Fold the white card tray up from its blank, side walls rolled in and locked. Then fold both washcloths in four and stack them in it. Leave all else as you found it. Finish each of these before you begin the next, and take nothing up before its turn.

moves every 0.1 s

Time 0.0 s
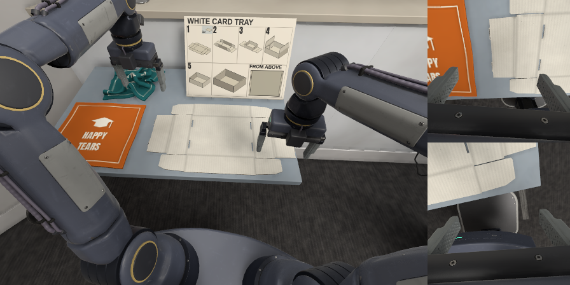C554 R546610321500600500598500481110e579533253 L449598373500600500598500481110e435538296

R500499499 L500499499
R499501500500498500500 L502501499
R497503501500494500500 L504504498
R496505502500491500500 L506507498500499500500
R496505502501489500500 L508508497
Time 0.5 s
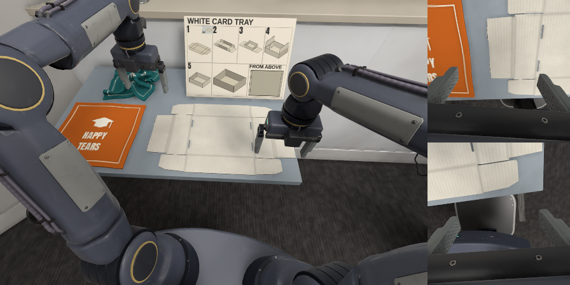C554 R545612322500600500600500491110e579533254 L451601373500600500598500482110e435538296

R495506502501488500500 L509509497500499500500
R494507503500487500500 L509509497
R494507504500486499500 L510510498500499500500
R494507504501485499500 L511511498
R493508504501484500500 L511512497500499500500
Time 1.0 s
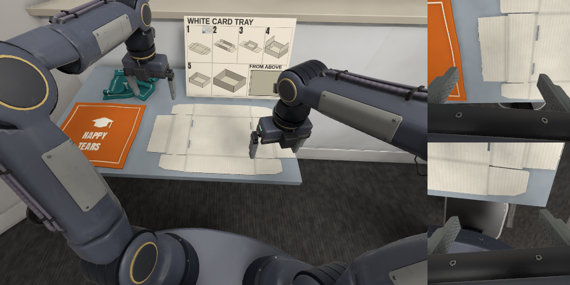C554 R541616324501600501598499518110e578533259 L456607372500600500599500484110e436538297

R493509504500484500500 L511512496
R493509504500484500500 L511512497501498500500
R492509504501482500500 L512513497
R492510504501482500500 L513513496500499500500
R492510505501482499500 L513513496500499500500
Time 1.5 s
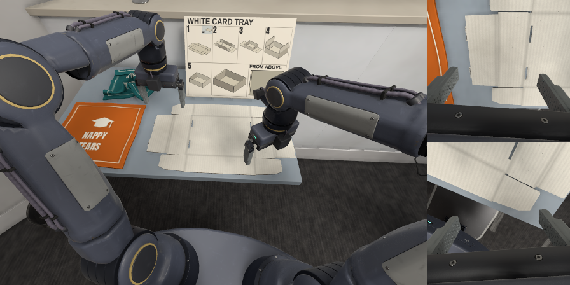C554 R537622327501600502588498548110e577534265 L462614371500600500599500486110e438538298

R492510505500481499500 L513514497500498500500
R492509505500482500500 L513514497
R492509505501482500500 L513514497500499499500
R492509504501482500500 L513514496
R492510504501482500500 L512514496500498500500
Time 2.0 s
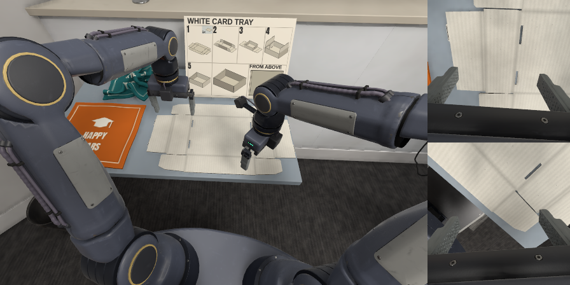C554 R533627330501600502566497575110e576536272 L469622369500600500599500489110e440539300

R492509505501482500500 L512513497
R492509504500482499500 L512513497500499500500
R492509505500483499500 L512513497501499500500
R492509504501484500500 L512512497
R493508504501484500500 L511512497500499500500
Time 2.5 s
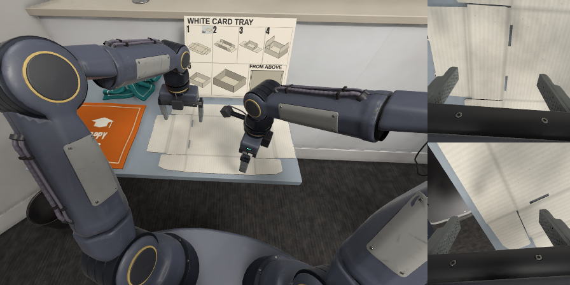C554 R528632333501600504538496593110e575539278 L476630368500600500600500491110e443540303

R494508503500485500500 L510511497500498500500
R494507504500486500500 L509510497
R494507503501487500500 L509509498
R494506503501488500500 L508509498500499500500
R495506502500489500500 L508508497
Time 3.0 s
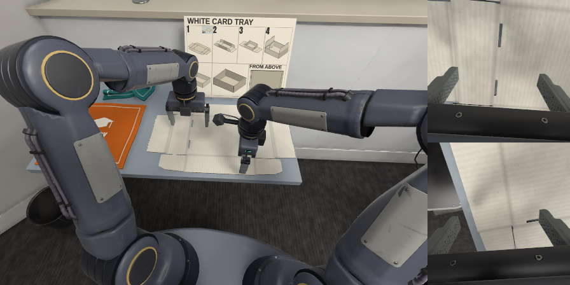C554 R525637336500600504513496599110e574541283 L481635367500600500600500494110e446541306

R496504502500491500500 L507507498
R497503501500494500500 L505504498
L502501499
R500500499501499500500
hold
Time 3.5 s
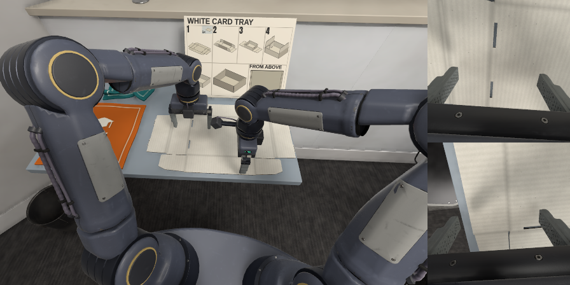C554 R524638336500600504506496600110e574542285 L482637367500600500600500494110e447542307

hold
R500499500
hold
L500499498
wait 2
R500500499 L500500499
R500505499 L500506499
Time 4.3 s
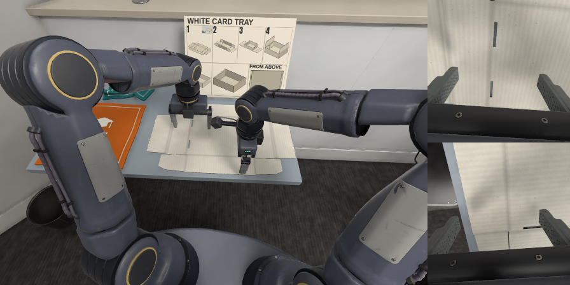C554 R524638336500600505506495600110e574542285 L482637367500600500600500494110e447542307

R500509499 L499512498
R500511500 L499515498
R500510499 L499513498
R499509499 L499510498
R500506499 L500508499
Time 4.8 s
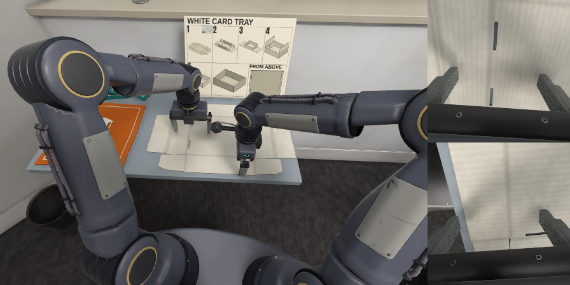C554 R524643336500600504506496600110e573544288 L482644366500600500600500494110e448543309

R500505499 L500507499
R500504499 L500505499
R500504499 L500503499
R500503499 L500502499
R500502500 L500501499
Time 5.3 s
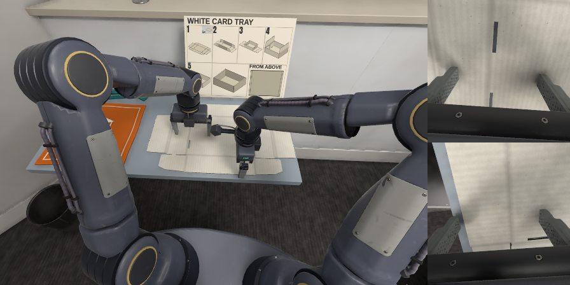C554 R524646336500600505506495600110e572544289 L482647366500600500600500494110e448544311

L500501499
R500500499
hold
L500500499500499500500
hold
hold
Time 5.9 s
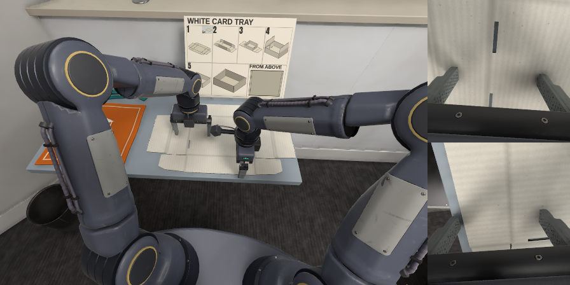C554 R524646336500600505506495600110e572544290 L482647366500600500600500494110e448544311

hold
hold
R500499499
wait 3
R500501499 L500501499
R500502499
R500502499 L500502499
hold
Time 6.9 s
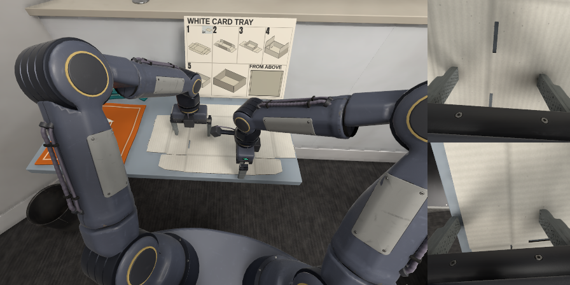C554 R524647336500600505506495600110e572545290 L482647366500600500600500494110e448544311

hold
hold
R501499501
R501499502
R500499502
hold
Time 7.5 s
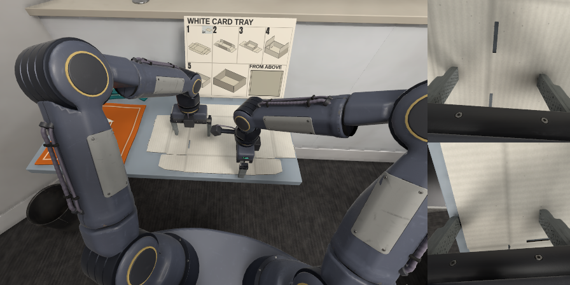C554 R524647337500600505506495600110e572545290 L482647366500600500600500494110e448544311

R500499501
R500500501
R500500501
hold
R500499501
hold
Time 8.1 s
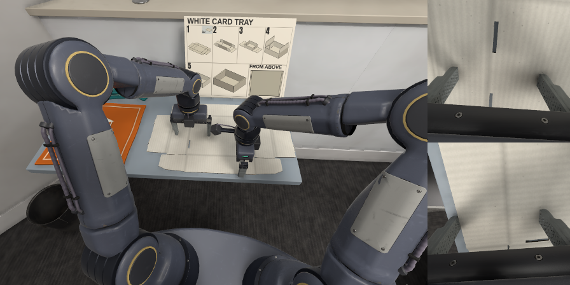C554 R524647338500600504505496600110e572545291 L482647366500600500600500495110e448544311

L500502499
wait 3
R500500500 L500503499
R500500501
hold
R500500501
hold
hold
R500499500
R500497500
R500496501
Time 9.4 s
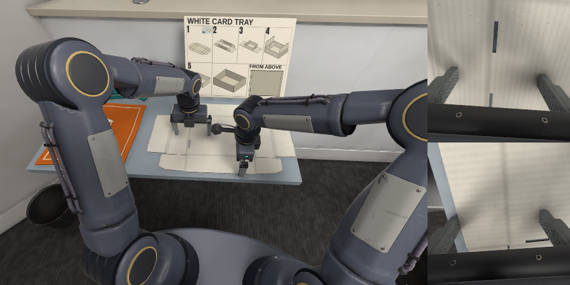C554 R524647338500600504506496600110e572545291 L482647367500600500600500495110e448544311

R499495501 L500503499500501500500
R499494500
R500494500
R500494500
R500493501
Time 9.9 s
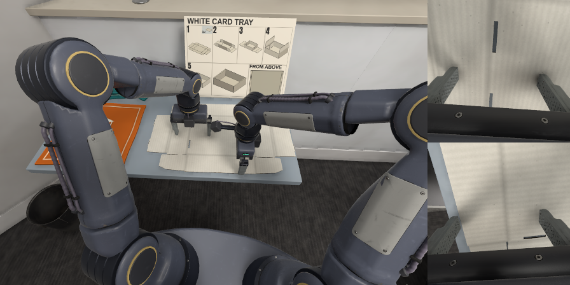C554 R524644339500600505506495600110e572545290 L482647366500600500600500495110e448544311

R500493501
R501493501
R501492501
R500492502
R500493503
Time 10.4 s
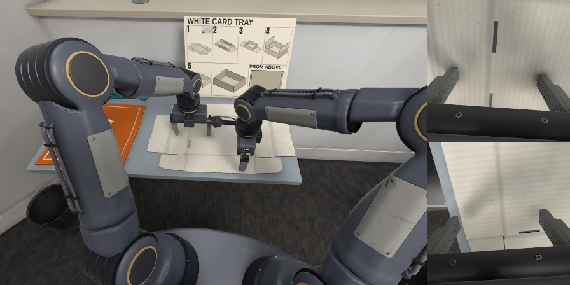C554 R524640340500600505506495600110e573544289 L482647367500600500600500495110e448544311

R500493503
R500493503
R500493504
R500494504
R500494504
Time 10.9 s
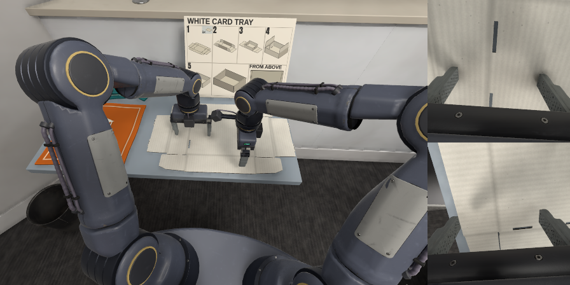C554 R524637342500600505506495600110e573544289 L482647366500600500600500495110e448544311

R500494504
R501494505
R501495505
R500496504
hold
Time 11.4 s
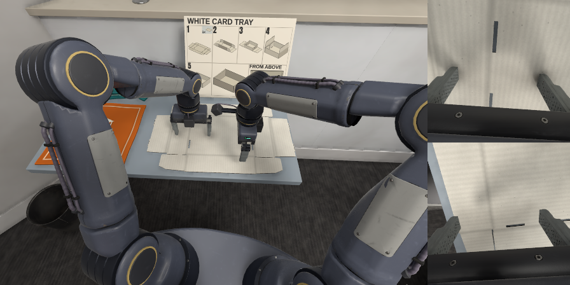C554 R524634345500600505506495600110e573544289 L482647366500600500600500495110e448544311

R500499500
hold
hold
R501499490503500500500 L500502499
R502500480505500500500 L500501498
R503499476507500499500
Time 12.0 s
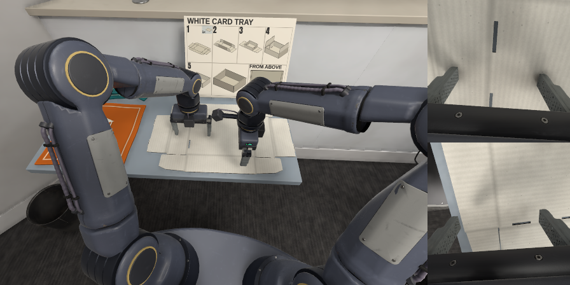C554 R525634340500600510506490599110e574542285 L482647366500600500600500495110e448544311

R504500478507500499500 L501501497
R503500480506500500500 L502501495
R503500481506500500500 L503501494
R502500482507500500500 L504501493
R502501485507500500500 L505501491
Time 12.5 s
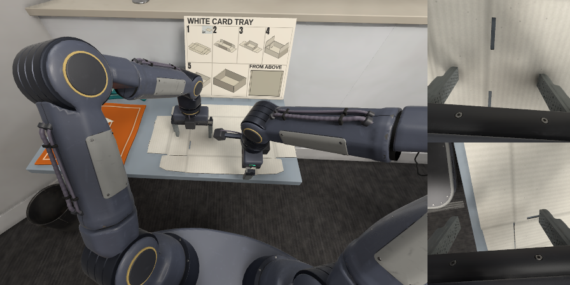C554 R526634330501597522506478597110e575536273 L483647364500600500600500494110e449543310

R502501487506500499500 L505501491
R502501489506500499500 L505501491
R501501491507500500500 L504501492
R500501493507500500500 L504501492
R500503495507500499500 L504501492
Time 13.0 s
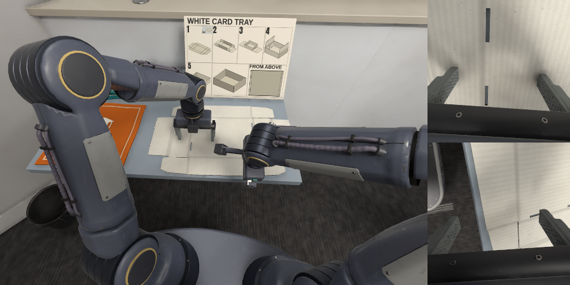C554 R527635325502594535505465594110e575534266 L485647360500600500600500494110e449542308

R501504497507500499500 L503501493
R500505498507500500500 L502501495
R500507498507501500500 L502501496
R500509498507500500500
R500511498507500500500
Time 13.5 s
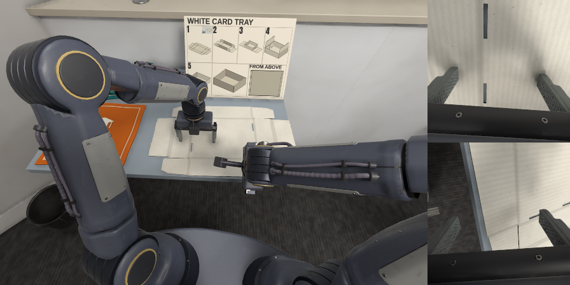C554 R527640325503588547505453588110e572533265 L486647359500600500600500494110e449542308

R500511499507500499500 L500502499
R500511499506500499500 L500503499
R500506499504500500500
R500502499
hold
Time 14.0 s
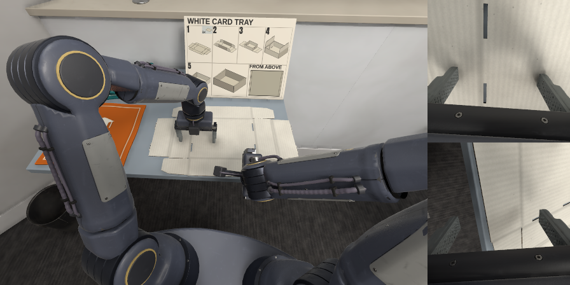C554 R527643325503585553505447585110e568533269 L486647359500600500600500494110e449542308

hold
L500504499
hold
L501505498
L502505496
L503505494
L503505493
L503505493
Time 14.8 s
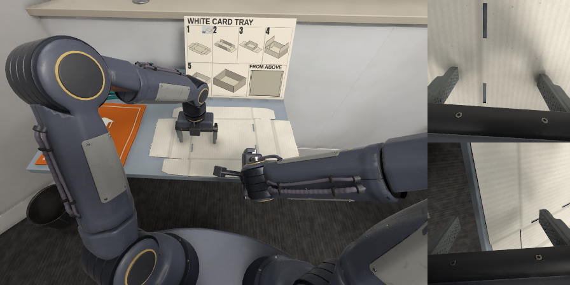C554 R527643325503585553505447585110e568533269 L487647358500600501600500494110e450541307

L503505493499501500500
L503505493
L502505493
L502505493500500500500
L503505493
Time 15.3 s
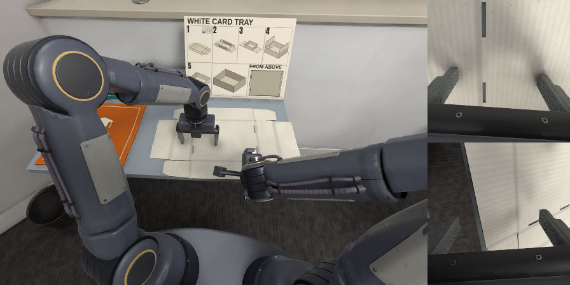C554 R527643325503585553505447585110e568533269 L488647356500600501600500493110e450541306

L503505493
L503505493499501500500
L502505493
L502505493
L502505493
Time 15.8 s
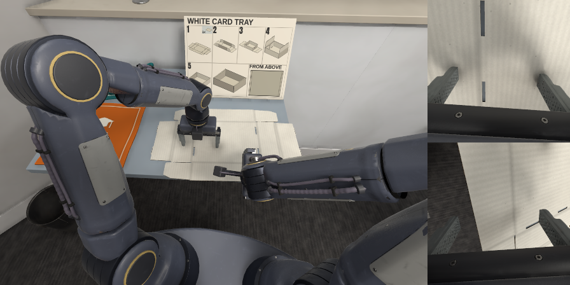C554 R527643325503585553505447585110e568533269 L489647353500600501600500492110e450540305

L503505493
L503505493500501500500
L503505494
L502505495
hold
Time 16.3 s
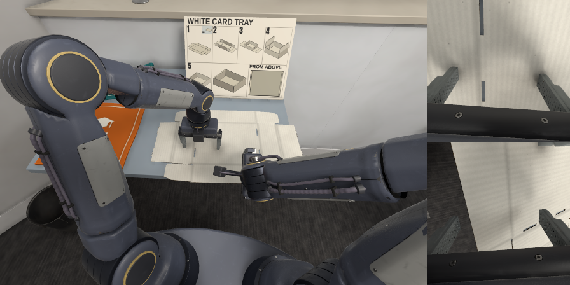C554 R527643325503585553505447585110e568533269 L490647352500600501600500492110e450540305

hold
hold
R507500503500499500500
R513501508
R516501509500499500500
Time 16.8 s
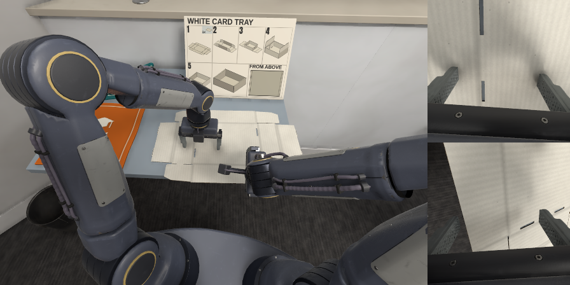C554 R531644327503585553504447585110e570534268 L490647352500600501600500492110e450540305

R514500508500498500500
R508496505
R503492501
R501490500499500500500
R500490501498500500500
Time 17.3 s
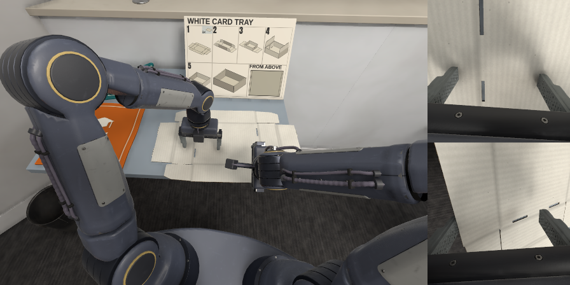C554 R534641329502586552503448586110e573533265 L490647352500600501600500492110e450540305

R500490503497500500500
R500490504497500500500
R500490504498500500500
R499490505498500501500
R499490506497500501500
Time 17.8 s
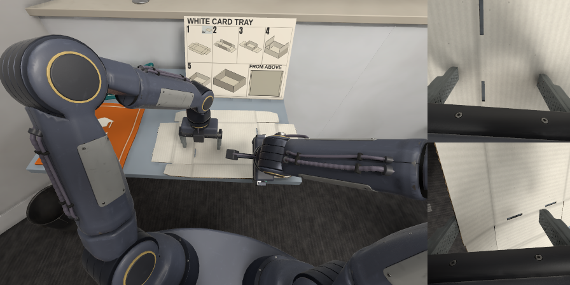C554 R534637331502589546503454589110e575533263 L490647352500600501600500492110e450540305

R499490507
R499491507498501500500
R498492508498501500500
R498492509497500501500
R499492509498500501500
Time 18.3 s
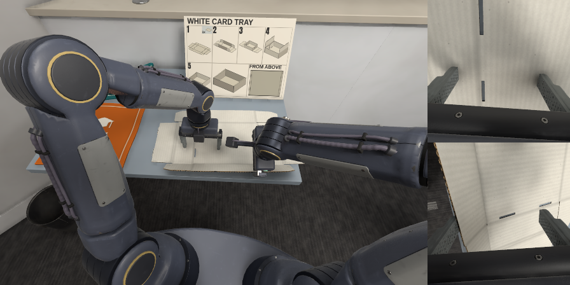C554 R534633334501591541503459591110e577534264 L490647352500600501600500492110e450540305

R499493509498500501500
R499494509498500501500
R500495510498501501500
R500496511498501500500
R500497511498500500500
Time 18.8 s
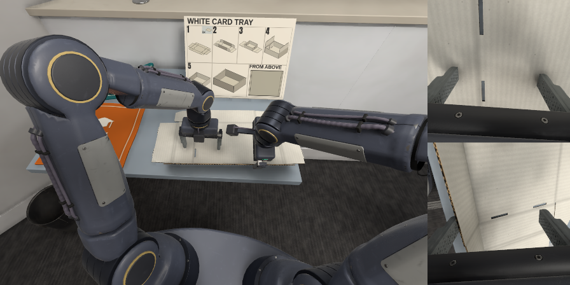C554 R534630339501594535503465594110e577535267 L491647352500600501600500492110e450540305

R499497511498500500500
R500498510498501500500
R500499510499501500500
R500499509499500500500
R500500510498500500500
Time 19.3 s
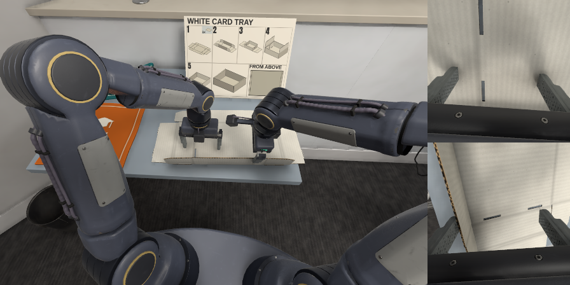C554 R534630343501595530503470595110e577536272 L491647352500600501600500492110e450540305

R500501510498500500500
R500502510498500500500
R500502510498501500500
R501502510499501500500
R500502506500500500500
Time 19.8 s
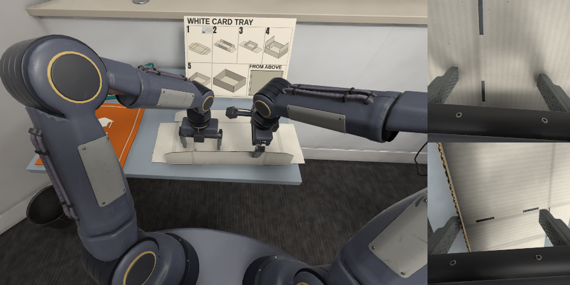C554 R534631348501597525503475597110e576539277 L491647351500600501600500492110e450540305

hold
hold
R500500497
R500500493
R500500490
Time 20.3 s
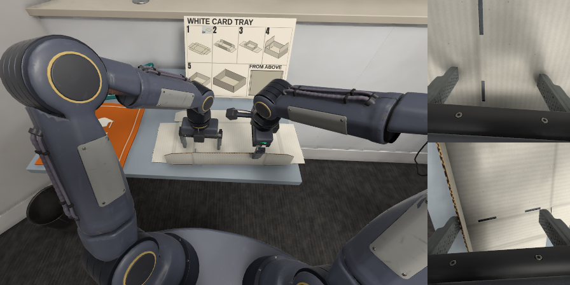C554 R534631346501597525503475597110e576538277 L491647351500600501600500492110e450540305

R500500489
R500501487
R499502487
R499503486
R499504487
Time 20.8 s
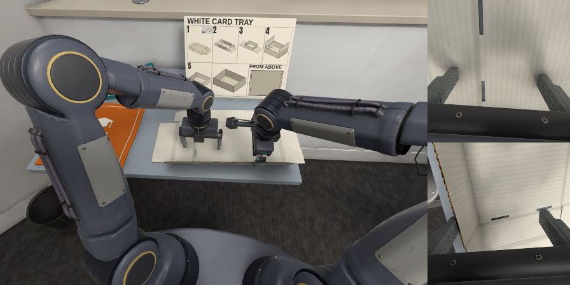C554 R534632339501597526503474596110e577537272 L491647351500600501600500492110e450540305

R500503491
hold
hold
hold
R501497506500499500500
R502495513500498500500
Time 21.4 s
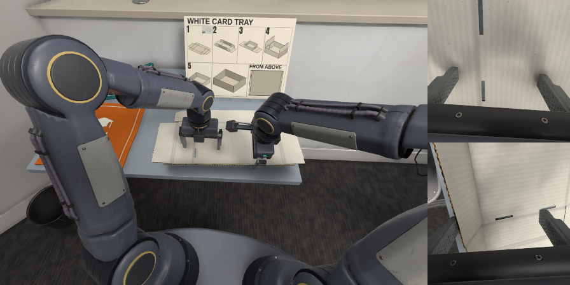C554 R534632339501597526503474597110e577537272 L491647351500600501600500492110e450540305

R502495516
R501496515
R500498515
R500499515
R500501514
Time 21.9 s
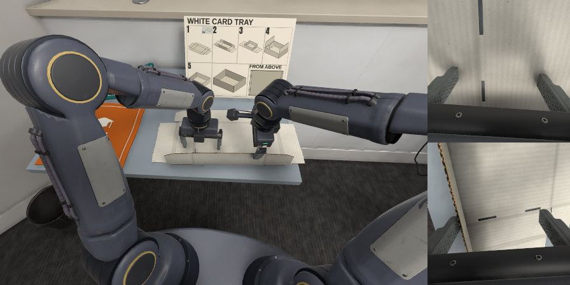C554 R535631347500597525501475597110e577539277 L491647351500600501600500492110e450540305

R500503514
R500504512
R500505511
R500506510
R500507509
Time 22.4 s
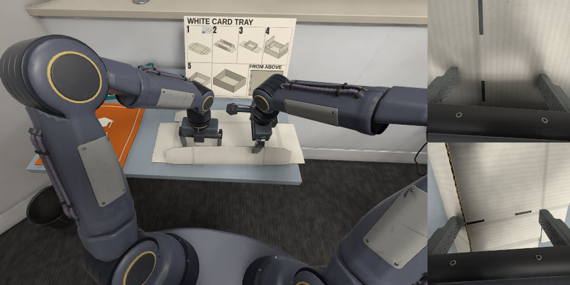C554 R535632353500597525501475597110e576541282 L491647351500600501600500492110e450540305

R500506507
R500506505
R500504503
R500504502
hold
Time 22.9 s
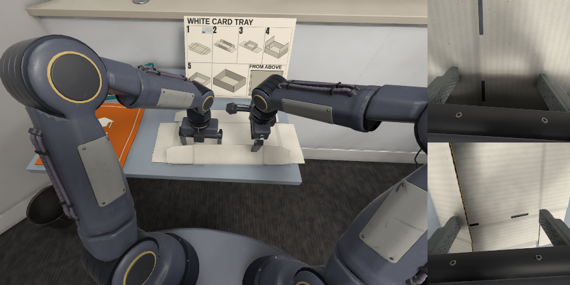C554 R535634356500597525502475597110e575542285 L491647351500600501600500492110e450540305

hold
hold
hold
hold
R500499497
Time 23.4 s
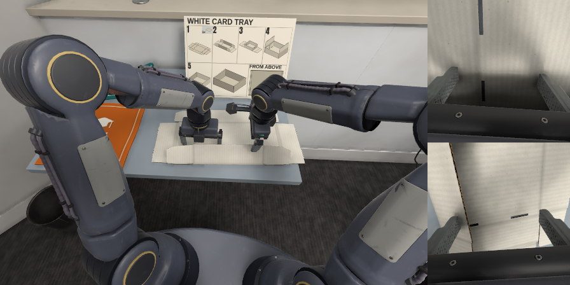C554 R535635356500597525502475597110e575542285 L491647351500600501600500492110e450540305

R500496494
R500494490
R500492488
R499493485
R499494484
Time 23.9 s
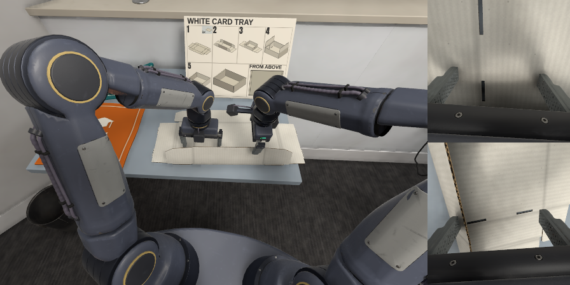C554 R535631351500597526502474597110e576540280 L491647351500600501600500492110e450540305

R499496484
R500498485
R500500485
R500501486
R499502488
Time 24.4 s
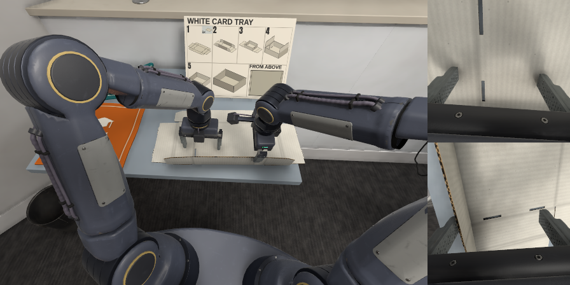C554 R535631343500597526502474597110e577537274 L491647351500600501600500492110e450540305

R499502489
R500502493
hold
hold
hold
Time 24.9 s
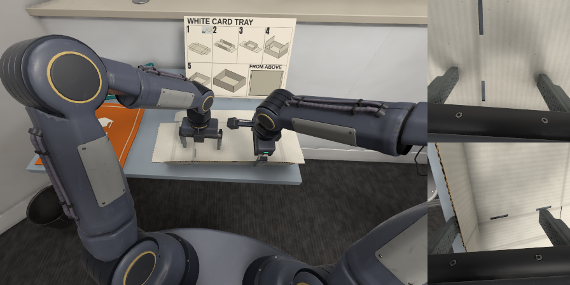C554 R535632340500597526502474597110e577537272 L491647351500600501600500492110e450540305

R500500495502500500500
R500501491504500500500
R499502489505500500500
R499504490504500500500
R500504491505500500500
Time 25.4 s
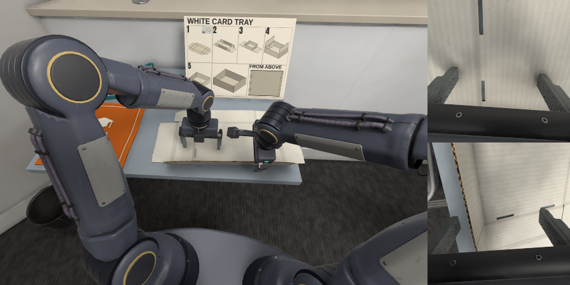C554 R534633336500594533502467594110e577535268 L491647351500600501600500492110e450540305

R500503492507500500500
R500504492507500500500
R500504492506500500500
R500502494504500500500
hold
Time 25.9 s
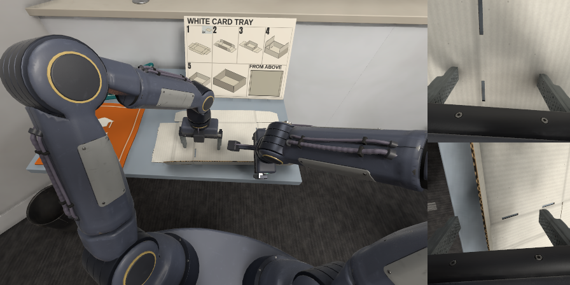C554 R535635333500591542502458591110e577534263 L491647351500600501600500492110e450540305

hold
hold
R499501499 L499504497
Re499498504 L499502497e500499503
R500500499e498494507 L499498498e500495504
Re497490509 L499492499e501491503
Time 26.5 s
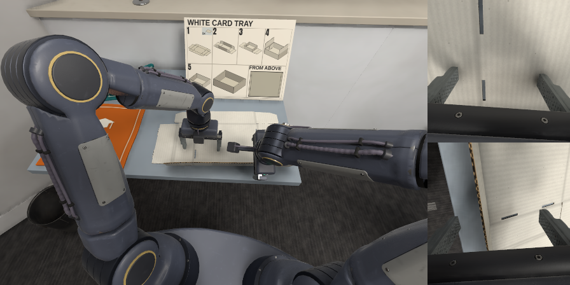C554 R535637333501591542502458591110e576535264 L490649351500600500600500492110e450541305

Re496488511 L500486500e501487501
Re494487514 L500483499e500484501
Re493485516 L500482499e500482501
Re491484517 L500481499e501481501
Re490484517 L500480500e501481501
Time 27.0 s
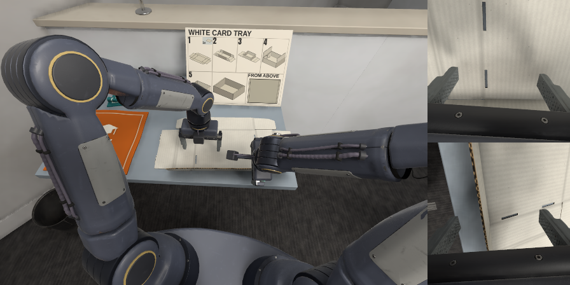C554 R534647333501591542502458591110e573536271 L490649351500600500600500491110e450541305

Re490484518 L500479500e500480501
Re490485518 L500479499e500480501
Re490487517 L500481499e501482501
Re491489515 L500483499e501484501
R500499499e493491514 L500485499e501486501
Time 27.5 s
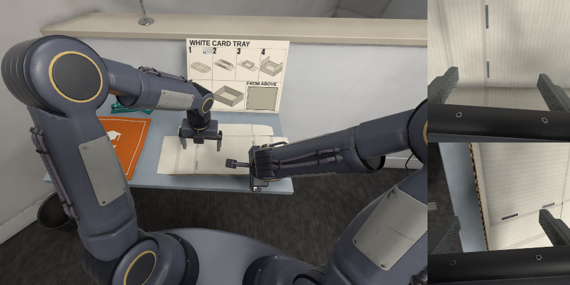C554 R534657333501591542502458591110e568539280 L490649351500600500600500491110e450541305

Re494493511 L500487499e500488501
Re496495508 L500491499e500492501
L500494499e500495501
Le501498501
hold
